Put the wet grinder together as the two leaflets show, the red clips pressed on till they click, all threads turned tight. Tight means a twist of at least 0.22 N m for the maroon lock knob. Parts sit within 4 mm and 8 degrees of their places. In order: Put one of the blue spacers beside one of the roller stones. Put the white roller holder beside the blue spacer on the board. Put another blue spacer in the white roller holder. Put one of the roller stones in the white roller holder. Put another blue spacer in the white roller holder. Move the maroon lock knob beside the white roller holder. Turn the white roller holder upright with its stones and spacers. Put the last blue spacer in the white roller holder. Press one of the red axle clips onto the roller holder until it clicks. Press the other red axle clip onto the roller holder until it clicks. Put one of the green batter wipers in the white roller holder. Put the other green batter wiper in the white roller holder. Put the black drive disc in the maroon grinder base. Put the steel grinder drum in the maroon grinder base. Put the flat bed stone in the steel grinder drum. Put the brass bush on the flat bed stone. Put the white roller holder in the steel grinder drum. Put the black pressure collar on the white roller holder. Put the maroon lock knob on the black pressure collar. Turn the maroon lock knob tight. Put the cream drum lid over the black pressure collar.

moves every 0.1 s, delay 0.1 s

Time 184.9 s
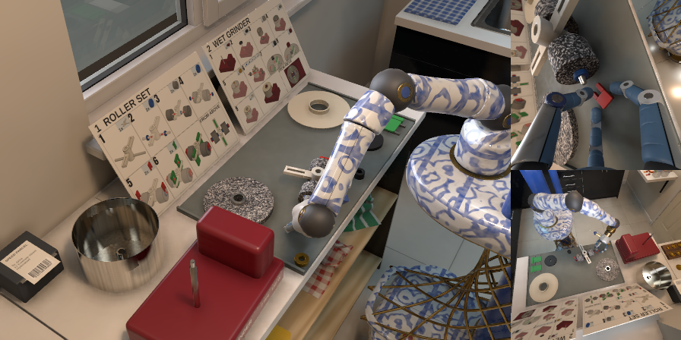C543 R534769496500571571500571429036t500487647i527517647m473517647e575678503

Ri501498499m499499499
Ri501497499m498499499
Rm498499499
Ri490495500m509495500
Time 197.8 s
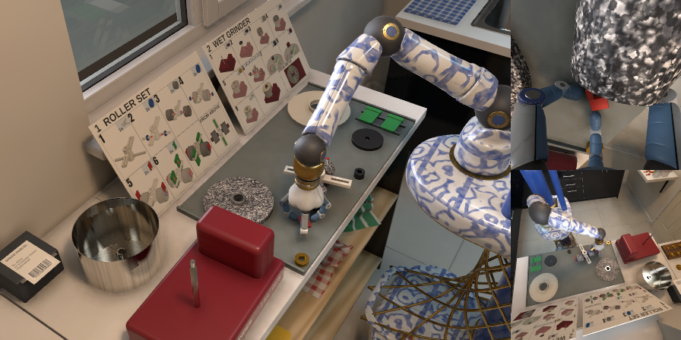C543 R533776495500600500582500442038t500474632i524514632m476513633e577670547

R500501500t500503500i496498500m504498500
Ri496498500m504498500
Rt500499500i498499500m504498500
R500501500t500498500i501500500m502499500
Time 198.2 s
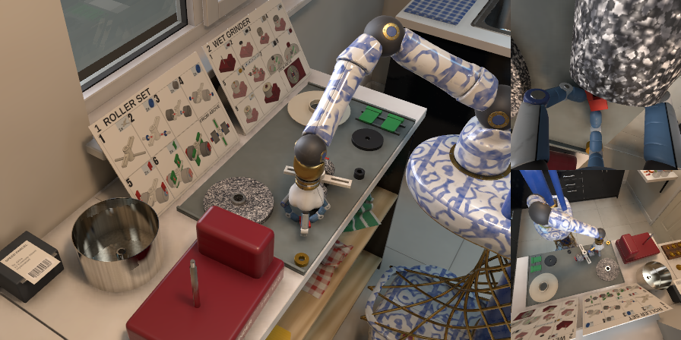C543 R533776495500600500582500442030t500477633i520512633m480511633e577670547

Rt500501499i497498498m502499498
Rt500503498i495497497m504498497
Rt500503499i495497498
hold
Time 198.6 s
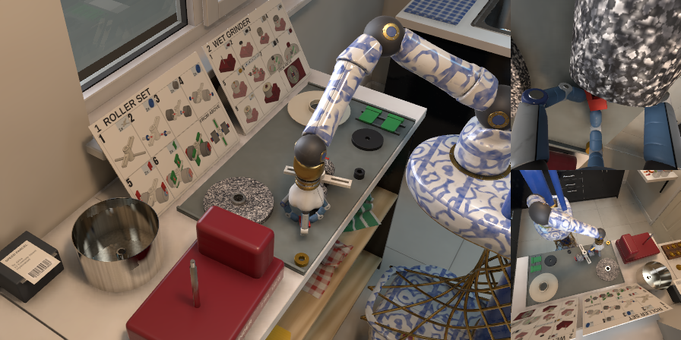C543 R533776495500600500582500442029t500476632i520511632m482510632e577670547

Rt500502500i497498499m502499500
hold
Ri496497498m503499499
Rt500503499m504498498
